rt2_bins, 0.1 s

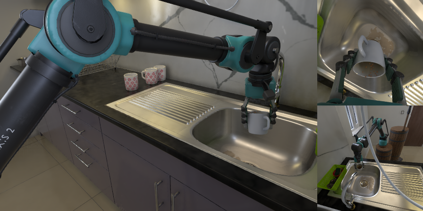R 948 356 79, 13 5 -99, -94 33 -11, 64. Camera 614 -264 441, 0 91 -41, 100 -2 -5

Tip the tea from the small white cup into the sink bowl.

0 127 129 128 141 128 122 135
